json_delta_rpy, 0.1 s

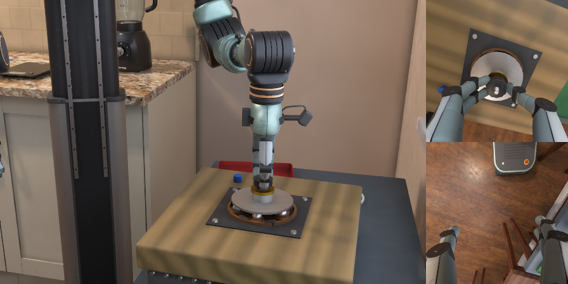R 479 -197 206, 0 0 -100, 0 100 0, 126, tips 0 -75 146, 12 74 147, -12 74 147. L 509 347 169, 0 1 -100, 98 -21 0, 25, tips 0 22 144, 12 -19 146, -12 -20 146. Base. Camera 1406 94 561, -93 16 -33, 17 99 1

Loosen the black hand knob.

{"left": {"grip": 0.08}}
